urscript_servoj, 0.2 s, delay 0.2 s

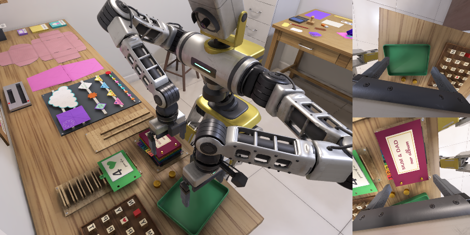R joints 124 -1 -118 111 -63 55 8, 302 44 76, 0 0 -100, -100 7 0, 110. L joints 105 68 -96 123 -81 94 -39, 359 269 128, 0 0 -100, 100 -6 0, 110. Torso joints 357. Base. Camera 625 476 697, -47 -56 -68, -77 64 0
servoj([2.1556, -0.0170, -2.0588, 1.9297, -1.0933, 0.9662, 0.1401]) # right
rq_move(0) # right
servoj([1.8279, 1.1881, -1.6755, 2.1382, -1.4186, 1.6325, -0.6841]) # left
rq_move(0) # left
set_torso([0.357])
set_base([0.000, 0.000, 0.0000])

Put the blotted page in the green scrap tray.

servoj([2.1265, -0.0380, -2.0887, 1.9196, -1.1254, 0.9363, 0.1529]) # right
set_base([0.000, 0.000, 0.0002])
